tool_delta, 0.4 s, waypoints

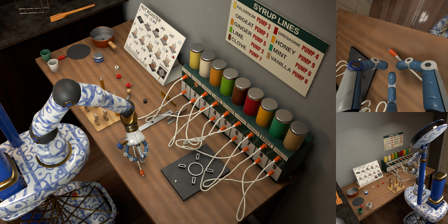R -125 1267 804, 22 84 -50, -36 55 75, 20, tips 0 -18 133, 16 9 133, -16 9 133. Base. Camera 1324, 0 76 65, 100 0 0

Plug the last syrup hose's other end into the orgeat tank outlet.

R507496511504503507501t500500500i500501500m500500500 B500500500
